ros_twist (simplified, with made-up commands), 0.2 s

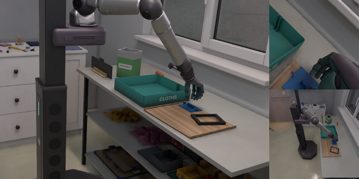R 592 -204 62, 2 4 -100, 96 29 3, 26, tips 15 26 124, 21 67 125, 4 68 125, -13 68 122, -28 70 109. Base. Camera -488 -1629 660, 44 84 -31, 90 -44 7

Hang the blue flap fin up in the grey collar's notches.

twist: {linear: {x: -0.007, y: -0.005, z: -0.096}, angular: {x: -0.04, y: 0.02, z: 0.04}}
gripper: {position: 0.026}
thumb: {thumb_x: 0.000, thumb_y: 0.000, thumb_z: 0.000}
index: {index_x: 0.000, index_y: 0.000, index_z: 0.000}
middle: {middle_x: 0.000, middle_y: 0.000, middle_z: 0.000}
ring: {ring_x: 0.000, ring_y: 0.000, ring_z: 0.000}
little: {little_x: 0.000, little_y: 0.000, little_z: 0.000}
cmd_vel: {linear: {x: 0.000, y: 0.000}, angular: {z: 0.00}}
